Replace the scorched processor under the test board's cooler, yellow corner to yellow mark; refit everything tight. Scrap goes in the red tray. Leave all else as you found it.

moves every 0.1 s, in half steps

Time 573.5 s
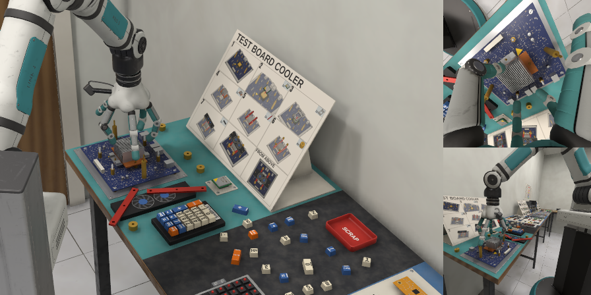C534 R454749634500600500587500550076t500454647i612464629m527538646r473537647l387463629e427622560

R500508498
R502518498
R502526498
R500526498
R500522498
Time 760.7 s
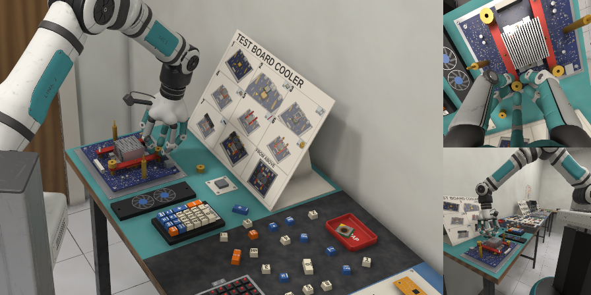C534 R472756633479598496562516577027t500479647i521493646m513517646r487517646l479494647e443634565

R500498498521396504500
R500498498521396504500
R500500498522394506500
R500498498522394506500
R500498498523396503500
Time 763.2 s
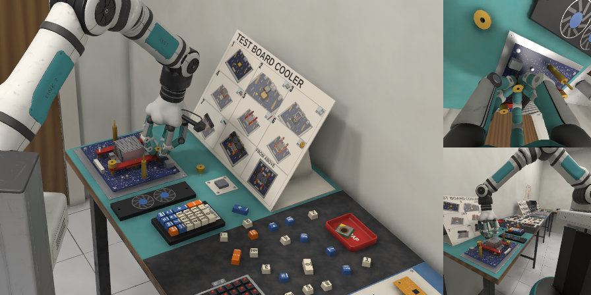C534 R472758633479598496402479501017t500484647i516495647m511514646r491513646l486496646e443635566

R498498498479604496500l517504490
R498498498479606496500l516504490
R498498498478604494500i481506488r509487492
R498496498477604497500
R498496498477604497500
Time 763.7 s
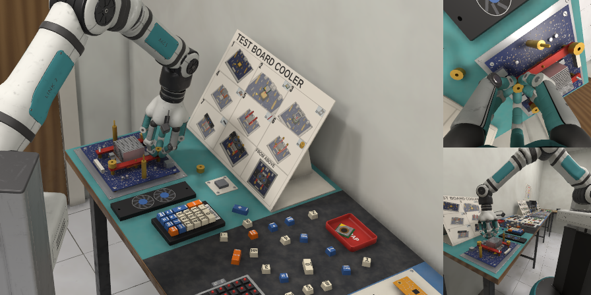C534 R472758633480598496452494588015t500485647i516494647m511513646r492512645l487496646e443635566

R498496498479606496500
R498496498479606496500m487487490r508489492l515503491
R498496498477604497500
R498498498477604497500
R498498498477604497500i480508487m488489491r508490493
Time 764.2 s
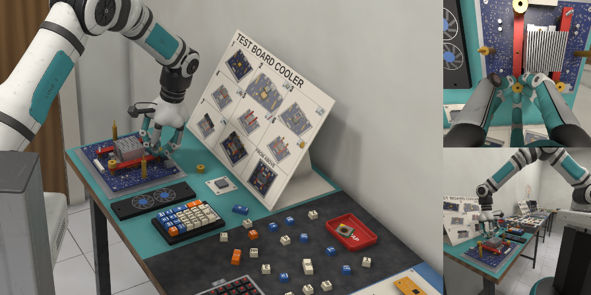C534 R472759633480598496545513588014t500484647i516494647m510512645r492511644l486495646e443635566

R498496498479606496500
R498496500479606496500
R498496500477604497500
R498498500477604497500
R498498500479606496500i481506487m490490493r510491494l517504490
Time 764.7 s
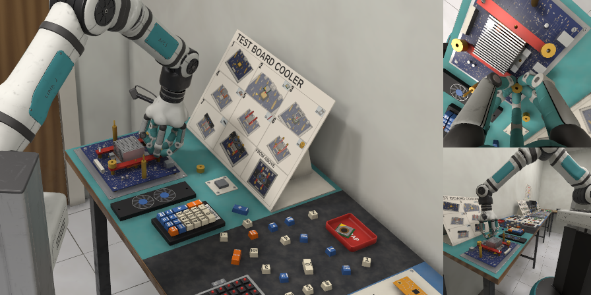C534 R472758633480598496597520510015t500484647i515495646m509512644r490511645l485494646e443635566

R498498498479606496500
R500498498479604496500t501515492m493489494r511490493l519505489
R500498498477604497500i482504489l519506488
R498498498477604497500
R500498498479604496500m494488493r512489491l519507487
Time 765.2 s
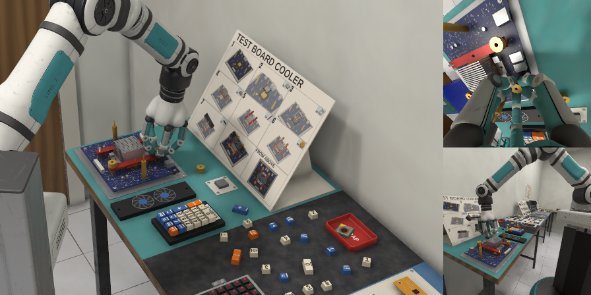C534 R472758633480598496563509423015t500485647i514496645m507513645r489513646l485494647e443635566

R500498498479606496500
R500498498479606496500
R500498498479604496500t500513492i483504490m494486493r511487490l519507488
R500498498481590496500
R498498498485572497500
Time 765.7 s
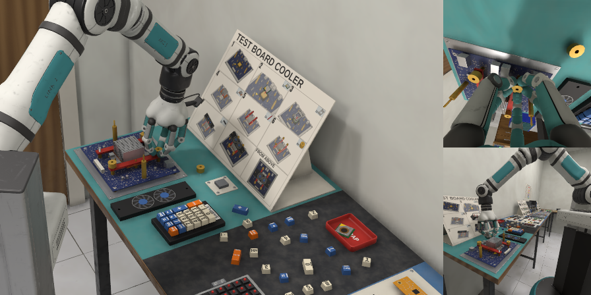C534 R472758633480598496482492402016t500486646i514495645m508514646r490514647l485495647e443635566

R497498496492542500500t500512493m493485491r511485489
R499498496496516501500
hold
Ri484506490r510484489
Rt500510494i486505491m493487492r509486491l516506490
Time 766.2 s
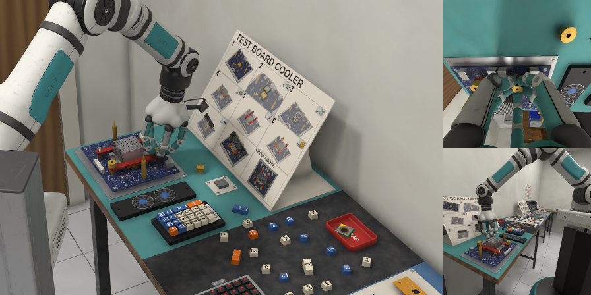C534 R472758633480598496457487411016t500486646i514495645m509514646r491514647l486495647e443635566

Rt500504498i494502497m497494497r504494497l507502496
R497496496t500499500i500499500m501500500r500501500l499500500
R498494498
R498492498i500499500m501501500
R500492498504480501500t500500499i500500499r499501499l500500499
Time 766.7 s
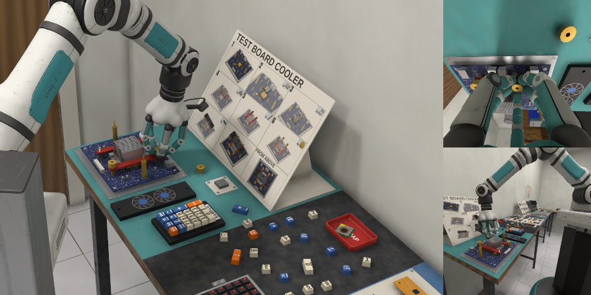C534 R472758633480598496458487410019t500483647i516494646m510515647r490516647l484495647e443635566

R500490498511454502500t500499499i501499499m501502499r498502499l498500499
R500492498515428503500t500497499i503499499m502503500r498503500l496499499
R500496498519408504500
R500498500522398506500t500498500i501500500m501501500l498499500
R500498498524396505500t500498500i501500500r499500500l499499500
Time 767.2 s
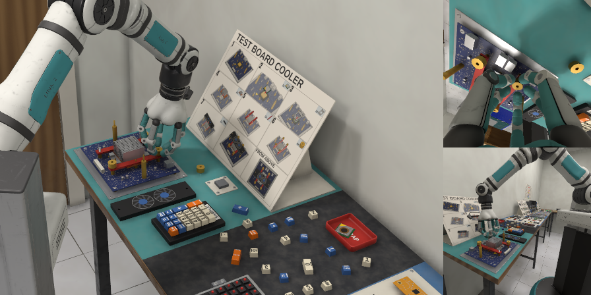C534 R472757633480598496524501403026t500480646i519493645m512518646r488518646l480494646e443634565

R500498498524396505500t500499501i501500501
R500498498521396504500t500499501
R500498498521396504500i501500501m501500501
R498498498522396506500
R500498498522396506500
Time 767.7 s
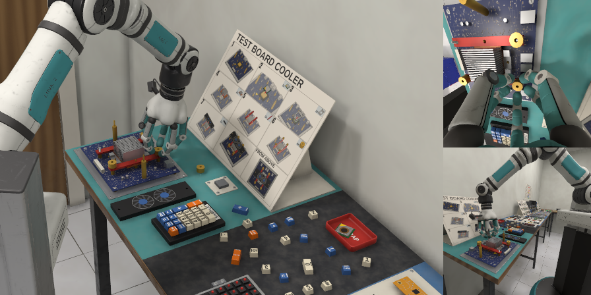C534 R472757633479598496592518465027t500479647i520493646m513517647r487518646l480493646e443634565

R500498498524394505500
R500498498524394505500
R500498498521396504500
R500498500521396504500
R500498500522396506500
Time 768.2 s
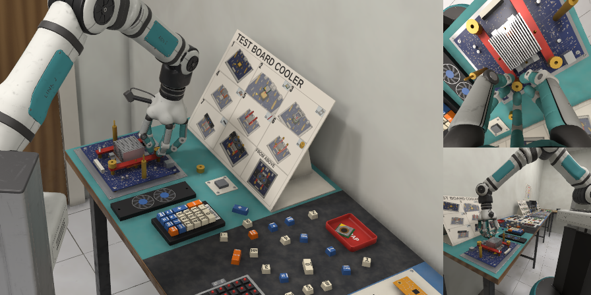C534 R472757633480598496584520551027t500479647i520493646m513517647r487518646l480493646e443634565

R500498498524396505500
R499498496523396503500
R499498496521396504500
R498498498521394504500
R500498500522394506500
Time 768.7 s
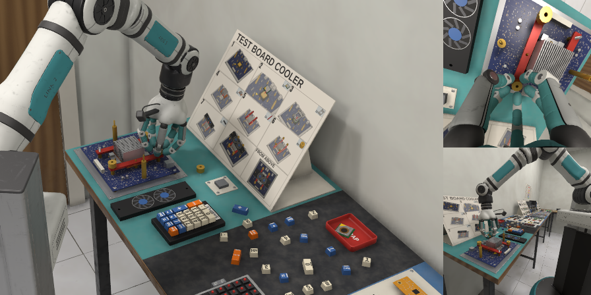C534 R472757633480598496504505600027t500479647i520493646m513517647r487518646l480493646e443634565

R500498498522396506500
R500498498523396503500
R498498498523396503500
R500498498521396504500
R500498498522394506500
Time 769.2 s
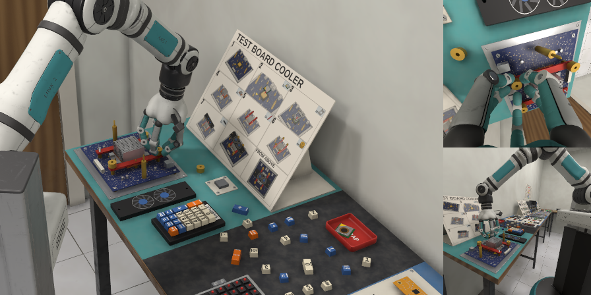C534 R472757633480598496421486559027t500479647i520493646m513517647r487518646l480493646e443634565

R500498498522394506500
R500500498519408504500
R500502498517426503500
R500502498511452502500
R500500498504478501500
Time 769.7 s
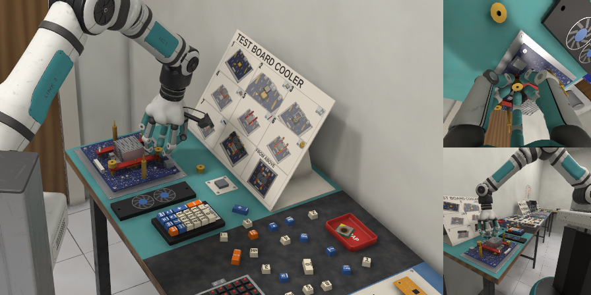C534 R472757633479598496405479478027t500479647i520493646m513517647r487518646l480493646e443635566

hold
hold
R500502498t500502500i498501500m498498500r501499500l501501501
R500506498t500505500i496502500m497495500r502496500l503502501
R500504498500502500500t500505500i496502500m496495500l504502500
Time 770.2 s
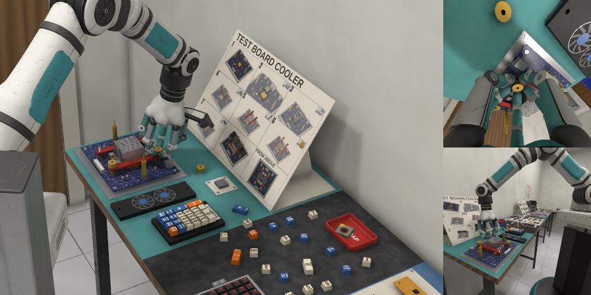C534 R472758633479598495405479475023t500481647i519494647m512516647r488517647l480494647e443635566

Rt500505500i495502500m496495500r503496500l506502500
Rt500501500i495502500m499499499r503496500l506502500
R498500498500504500500i499500500r501500500l505501500
R498500498496524499500t500506497i493502496m494492495r504495496l506502496
R498500498489548498500t500511494i487504491m489486491r508489492l512504491
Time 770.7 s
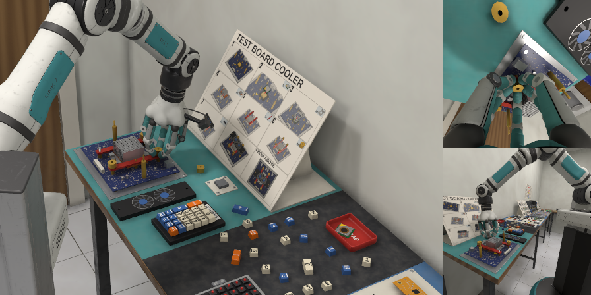C534 R472758633479598496404479483018t500483647i516494647m511514647r490514647l485495648e443635566

R498500498485576497500t500513493i484506490m488484490r509487491l515504490
R500498498481594496500t500510495i487506493m490487492r506490494l512503493
R500498498478602494500t500511495i486506492m490486491r507489493l513503493
R500498498476604495500t500513493i483507489m488484488r508487491l516504490
R498498498479606496500t500512494i485507490m488485490r507488493l514503492
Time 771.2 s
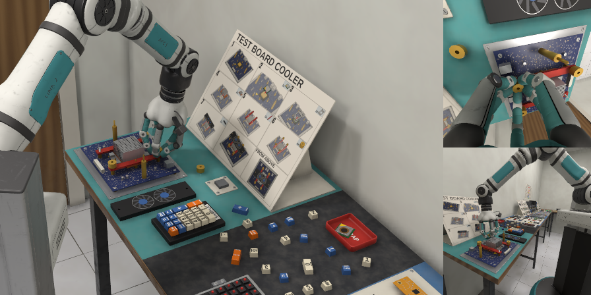C534 R472759633480598496423487563015t500485647i515494647m510513647r492513645l486496646e443635566

R498498498479606496500t500513492i483508488m487484488r508487491l516503490
R498498498479604496500t500514492i482509488m487484488r507487492
R498498498477604497500
R498496498477606497500m488484489r507488493l516502491
R498496498477606497500r507489493
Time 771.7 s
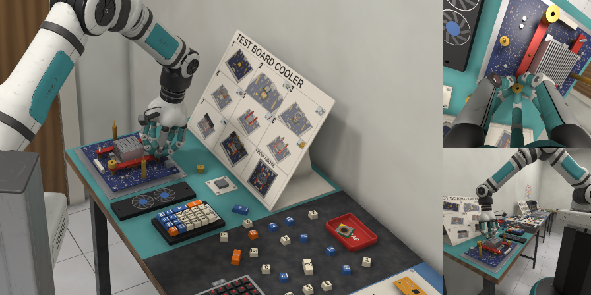C534 R472759633480598496499504600014t500484647i515494647m509512647r491511645l486496645e443635566

R498498498479604496500
R498498498479604496500
R498498498477604497500m490485490r507490494l517503490
R498498498477606497500
R498498498477606497500
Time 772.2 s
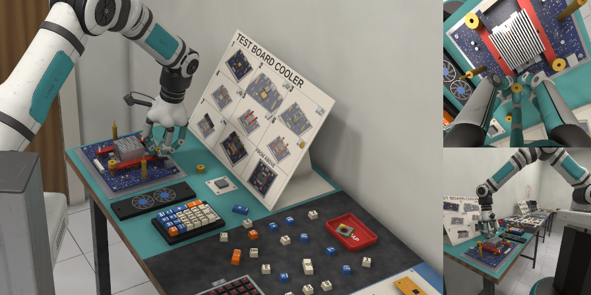C534 R472759633480598496586520547014t500483647i515494647m508512646r491511644l485495646e443635566

R498498498477604497500
R498498498477604497500t500515491i483510488m491486491l519502489
R498498498479604496500
R498498498479606496500
R498498498479606496500
